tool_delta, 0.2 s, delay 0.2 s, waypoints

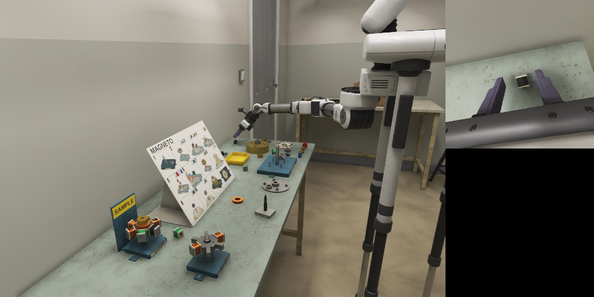R 69 490 1752, -60 77 23, 36 0 93, 50. Base. Camera 551, -1 31 95, 100 4 0

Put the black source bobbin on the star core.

R501500506500500500500 B500500500
